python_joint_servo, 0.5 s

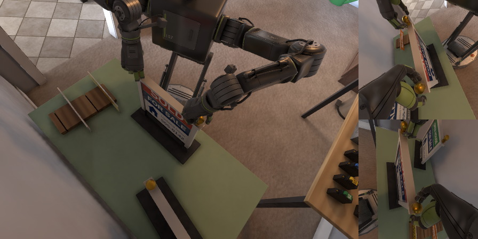R joints 134 34 -106 121 112 -71 54, 338 -71 380, -30 -17 -94, 83 44 -34, 41, tips 15 19 124, 24 75 125, 7 75 125, -10 40 64, -21 38 58. L joints 128 46 -115 94 128 -81 -50, 444 222 379, 2 35 -94, 3 94 35, 41, tips 15 -19 124, 24 -75 125, 6 -75 125, -10 -40 65, -21 -39 58. Torso joints 362. Base. Camera 756 210 961, -43 -8 -90, -38 92 10
right.servo_j([2.339, 0.593, -1.857, 2.104, 1.956, -1.246, 0.934])
right.gripper.move(0.041)
right.move_thumb(0.015, 0.019, 0.124)
right.move_index(0.024, 0.075, 0.125)
right.move_middle(0.007, 0.075, 0.125)
right.move_ring(-0.010, 0.040, 0.064)
right.move_little(-0.021, 0.038, 0.058)
left.servo_j([2.232, 0.805, -2.012, 1.644, 2.230, -1.410, -0.872])
left.gripper.move(0.041)
left.move_thumb(0.015, -0.019, 0.124)
left.move_index(0.024, -0.075, 0.125)
left.move_middle(0.006, -0.075, 0.125)
left.move_ring(-0.010, -0.040, 0.065)
left.move_little(-0.021, -0.039, 0.058)
torso.move(0.362)
base.move(0.000, 0.000, 0.000)

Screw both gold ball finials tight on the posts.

right.servo_j([2.080, 0.606, -1.625, 1.983, 2.109, -1.342, -0.230])
right.move_thumb(0.015, 0.018, 0.124)
right.move_ring(-0.010, 0.040, 0.066)
right.move_little(-0.021, 0.039, 0.058)
left.servo_j([2.454, 0.802, -2.258, 1.796, 2.043, -1.194, 0.289])
left.gripper.move(0.042)
left.move_thumb(0.015, -0.018, 0.124)
left.move_ring(-0.010, -0.040, 0.066)
